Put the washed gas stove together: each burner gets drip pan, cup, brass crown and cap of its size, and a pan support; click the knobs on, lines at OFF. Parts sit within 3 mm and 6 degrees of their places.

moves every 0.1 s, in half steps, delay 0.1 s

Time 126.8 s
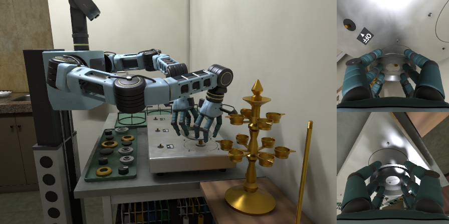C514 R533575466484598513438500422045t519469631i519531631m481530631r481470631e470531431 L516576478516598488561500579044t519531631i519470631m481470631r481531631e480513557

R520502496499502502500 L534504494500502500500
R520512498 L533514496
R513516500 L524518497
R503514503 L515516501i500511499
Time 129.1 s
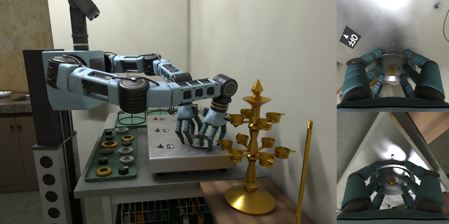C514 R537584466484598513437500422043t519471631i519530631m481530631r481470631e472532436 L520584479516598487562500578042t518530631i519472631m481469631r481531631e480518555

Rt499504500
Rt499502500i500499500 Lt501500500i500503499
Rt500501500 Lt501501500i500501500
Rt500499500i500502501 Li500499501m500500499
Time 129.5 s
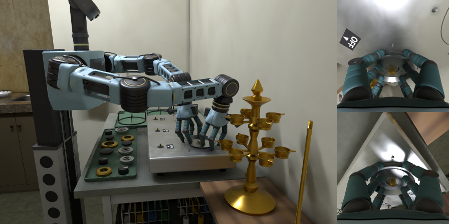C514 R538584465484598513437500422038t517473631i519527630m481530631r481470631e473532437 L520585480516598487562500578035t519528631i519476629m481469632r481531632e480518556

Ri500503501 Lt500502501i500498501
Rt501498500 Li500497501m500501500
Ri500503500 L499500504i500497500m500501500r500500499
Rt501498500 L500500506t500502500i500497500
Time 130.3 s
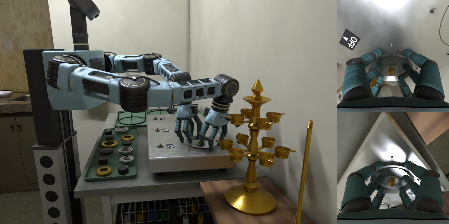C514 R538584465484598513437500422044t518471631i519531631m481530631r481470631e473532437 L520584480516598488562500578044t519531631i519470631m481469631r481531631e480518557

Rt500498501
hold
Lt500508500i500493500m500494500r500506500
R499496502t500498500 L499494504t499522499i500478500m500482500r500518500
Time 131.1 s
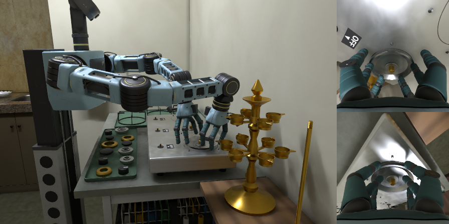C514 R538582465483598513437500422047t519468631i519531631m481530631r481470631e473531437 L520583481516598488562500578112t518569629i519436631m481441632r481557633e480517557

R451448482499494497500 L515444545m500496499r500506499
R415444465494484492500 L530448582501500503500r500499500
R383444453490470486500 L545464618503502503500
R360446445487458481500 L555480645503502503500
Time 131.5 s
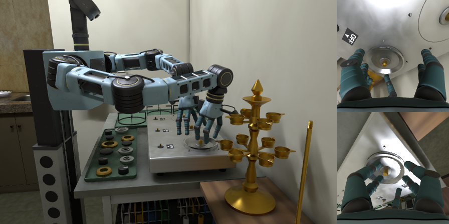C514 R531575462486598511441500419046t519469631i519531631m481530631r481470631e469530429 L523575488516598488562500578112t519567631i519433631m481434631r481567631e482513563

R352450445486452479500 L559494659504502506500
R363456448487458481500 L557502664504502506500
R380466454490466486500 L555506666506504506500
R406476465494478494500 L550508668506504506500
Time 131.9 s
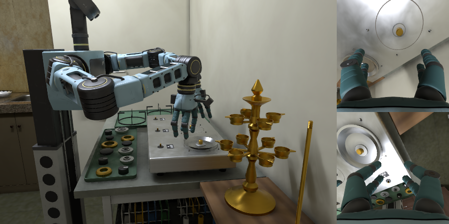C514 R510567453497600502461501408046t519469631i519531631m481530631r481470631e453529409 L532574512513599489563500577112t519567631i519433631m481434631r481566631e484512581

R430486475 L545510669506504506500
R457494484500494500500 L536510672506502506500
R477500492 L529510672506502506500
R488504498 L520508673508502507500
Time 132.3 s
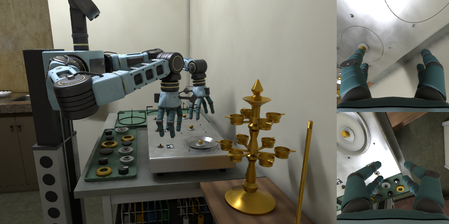C514 R500565448500600500468500405046t519469631i519531631m481530631r481470631e442527401 L539575538510599492565500576112t519567631i519433631m481434631r481566631e481513597

L514508673508504507500
L508510673508504509500
L501510673506504506500
L493510675506502506500e457502572
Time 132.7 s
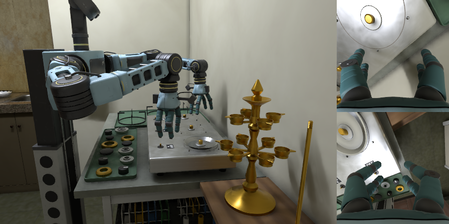C514 R499566448500600500468500405046t519469631i519531631m481530631r481470631e441527400 L541577565506600495566500575112t519567631i519433631m481434631r481566631e476514611

L486508675506502506500e455498567
L479510672506502506500
L476514669
R498498499 L473528664505502504500
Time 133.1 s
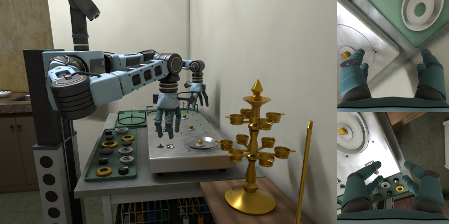C514 R499566448499600500468500405046t519469631i519531631m481530631r481470631e441527400 L539579593502600497568500574112t519567631i519433631m481434631r481566631e469514622

L472548655505502504500
L477566627
L482576593
L488572555
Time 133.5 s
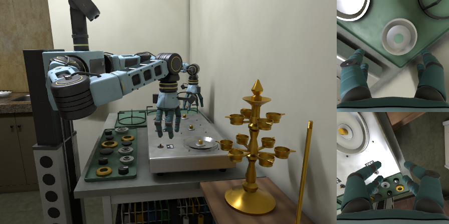C514 R499566448499600500468500405046t519469631i519531631m481530631r481470631e441527400 L536586616500600499568501573112t519567631i519433631m481434631r481566631e461517630

L492562529
L496544513
L497528503
hold
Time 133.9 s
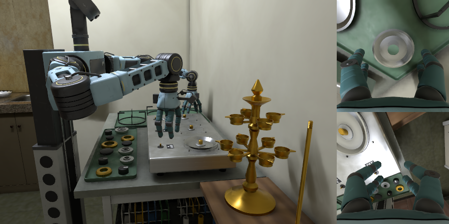C514 R499566448499600500468500405046t519469631i519531631m481530631r481470631e441527400 L535596621500600500568500573112t519567631i519433631m481434631r481566631e461521631

hold
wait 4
L496498499
R499500502 L497498497
hold
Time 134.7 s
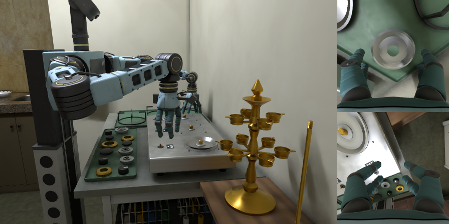C514 R499566448499600500468500405046t519469631i519531631m481530631r481470631e441527400 L534597621500600500568500573112t519567631i519433631m481434631r481566631e461522631

hold
L496498499
hold
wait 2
L497516503500502500500
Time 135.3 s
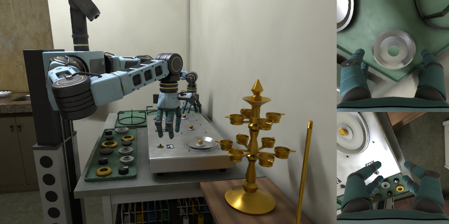C514 R499566448499600500468500405046t519469631i519531631m481530631r481470631e441527401 L534597621500600500568500573112t519567631i519433631m481434631r481566631e461521631

L496532505
L496542505
L497540503
L496532501
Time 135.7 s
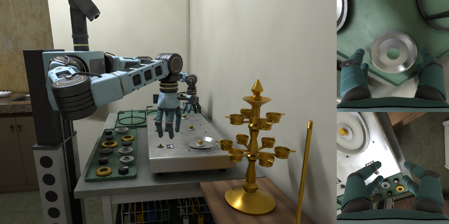C514 R499566448499600500468500405046t519469631i519531631m481530631r481470631e441527401 L534602621500600500569500572112t519567631i519433631m481434631r481566631e461523630

L496522501
L498512499
L498506499
L498502499
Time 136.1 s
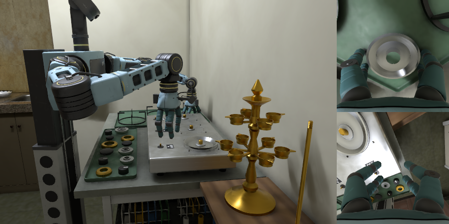C514 R499566448499600500468500405046t519469631i519531631m481530631r481470631e441527400 L534605622500600500569500572112t519567631i519433631m481434631r481566631e462525630

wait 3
Lt500493500i500507500m500506500r500493500
Lt500487500i500513500m500512500r500487500
Lt500487500i500513500m500512500
Lt500499501i500502501m500501501r500498501
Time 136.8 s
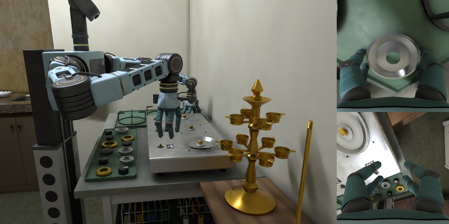C514 R499566448499600500468500405046t519469631i519531631m481530631r481470631e441527401 L534605622500600500569500572105t519560631i519439631m481438631r481561631e462525629

Lt500498502i500507503m500506503r500495503
Lt500497502i500509504m500508504r500493503
L498498499
L498492499i500508502m500507502
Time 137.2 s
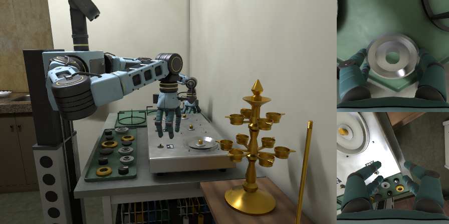C514 R499566448499600500468500405046t519469631i519531631m481530631r481470631e441527401 L534605621500600500569500572103t519559631i519440631m481440632r481559632e462525629

L498480499
L497456495
L496428488
L494400466e495458509
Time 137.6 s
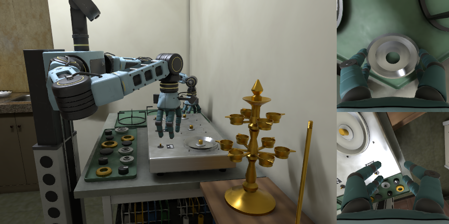C514 R499566448499600500468500405046t519469631i519531631m481530631r481470631e441527401 L534602621500600500569500572103t519560631i519441632m481440632r481559632e461524630

L490384440
L489388408
L485404379
L483428360
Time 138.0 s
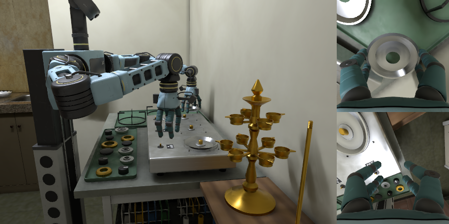C514 R499566448499600500468500405046t519469631i519531631m481530631r481470631e441527400 L533585612501600500569500573103t519560631i519440632m481440632r481559632e459517632

L481450346
L480464339
L478470337499502502500e551484443
L478474337e554482434
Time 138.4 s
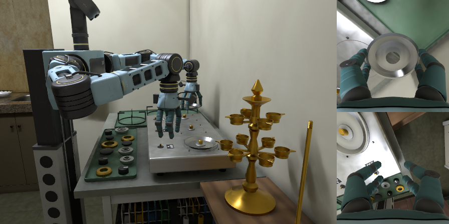C514 R499566448499600500468500405046t519469631i519531631m481530631r481470631e441527400 L531577588500600500569499573103t519560631i519440632m481440632r481559632e464514628

L478476337e554482425
L478476337e556484415
L480476337e554486406
L480476339
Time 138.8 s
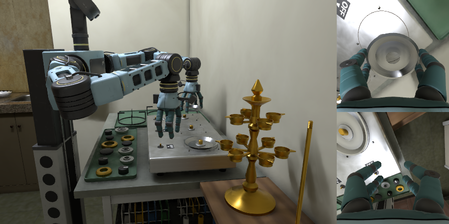C514 R499566448499600500468500405046t519469631i519531631m481530631r481470631e441527401 L528574563500600501569500572103t519560631i519441632m481440632r481559632e472511617

L478478339
L478484339
L478494343t499495501i500507502m500505501
L480514363
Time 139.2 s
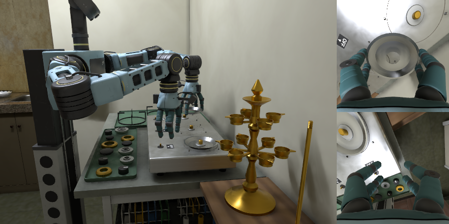C514 R499566448499600500468500405046t519469631i519531631m481530631r481470631e441527400 L526571538499600501569500572103t519560631i519440632m481440632r481559632e480509601

L484530389
L489542427
R497498503 L492544460
L495534484
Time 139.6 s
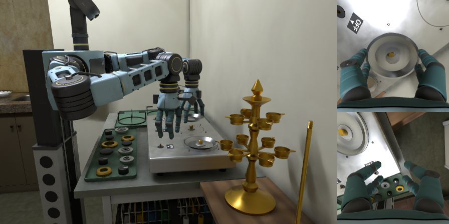C514 R499566448499600500468500405046t519469631i519531631m481530631r481470631e441527400 L524575520499600501569500572103t518559631i519440632m481439632r481559632e483511585

L497524495
hold
hold
hold
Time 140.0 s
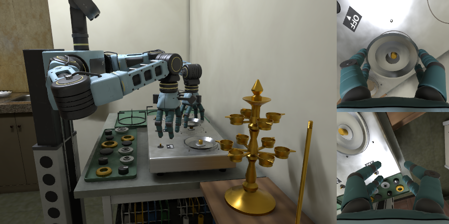C514 R499566448499600500468500405046t519469631i519531631m481530631r481470631e441527400 L524579519499600500569500572103t518559631i519440632m481439632r481559632e484514583

hold
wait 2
L498498506
hold
L498498506
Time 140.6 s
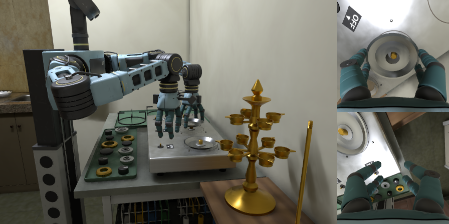C514 R499566448499600500468500405046t519469631i519531631m481530631r481470631e441527400 L524579519500600500569500572103t518559631i519440632m481439632r481559632e484514583

hold
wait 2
L497504503
L499510504
L499524504500498500500
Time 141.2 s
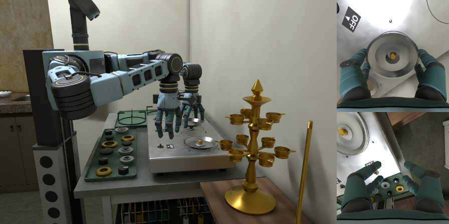C514 R499566448499600500468500405046t519469631i519531631m481530631r481470631e441527400 L524579519500600500569500572103t518559631i519440632m481439632r481559632e484514584

L501532504
L499532504
L499524504
hold
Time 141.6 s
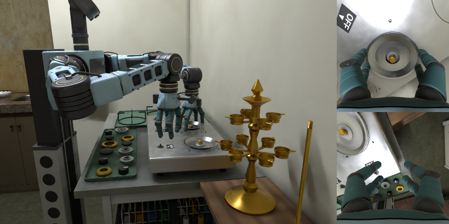C514 R499566448499600500468500405046t519469631i519531631m481530631r481470631e441527400 L524584519499600500569500573103t518559631i519440632m481439632r481559632e484516583

L497506503
hold
hold
Lt501496502m499507502
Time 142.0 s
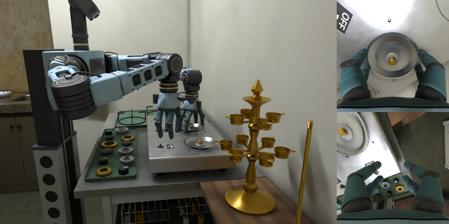C514 R499566448499600500468500405046t519469631i519531631m481530631r481470631e441527400 L524586519500600500569500573103t518559631i519440632m481439632r481559632e484517583

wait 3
Lt500497500i500506501m500505501r500495501
L499494504t500499500i500502500m500502500r500498500
L499482502t500501500i500499500m500499500r500501500
L499466502t500503500i500497500m500497500r500503500
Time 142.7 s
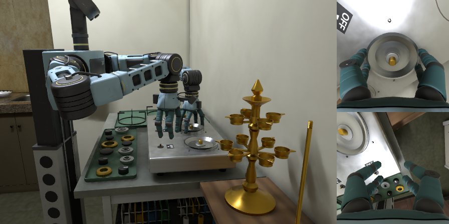C514 R499566448499600500468500405046t519469631i519531631m481530631r481470631e441527400 L524586520499600500569500573104t519560632i519439631m481439631r481559631e484517583

L497452501t500503501i500497501r500504501
L497448501t500503500i500497500m500498500r500504500
Lt500503500i500498500m500498500r500503500
L497484501i500498500m500498500r500502500
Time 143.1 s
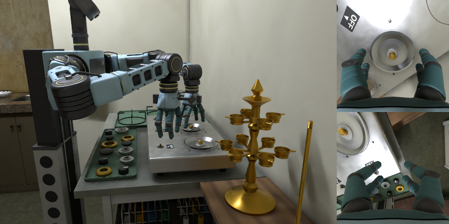C514 R499566448499600500468500405046t519469631i519531631m481530631r481470631e441527400 L524579520500600500569500573111t519563632i519436632m481436631r481564632e484514584

L497498503
L497504503t499501500i500499500r500501500
Lt499501500
Lt499501499
